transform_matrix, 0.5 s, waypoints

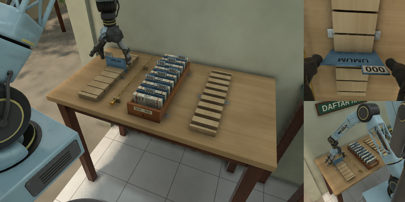R 715 235 81, 0 0 -100, -13 99 0, 133, tips 0 -79 176, 30 125 157, 0 77 178, -30 125 157. Base. Camera -18 -456 613, 65 41 -64, 52 -85 -2
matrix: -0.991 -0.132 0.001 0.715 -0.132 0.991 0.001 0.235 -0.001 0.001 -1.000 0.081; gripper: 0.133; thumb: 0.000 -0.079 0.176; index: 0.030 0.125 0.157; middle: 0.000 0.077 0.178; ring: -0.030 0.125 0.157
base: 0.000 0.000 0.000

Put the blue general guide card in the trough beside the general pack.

matrix: -0.991 -0.134 -0.001 0.715 -0.134 0.991 0.013 0.235 -0.001 0.013 -1.000 0.076; gripper: 0.121; thumb: 0.000 -0.075 0.177; index: 0.030 0.122 0.160; middle: 0.000 0.066 0.179; ring: -0.030 0.121 0.160
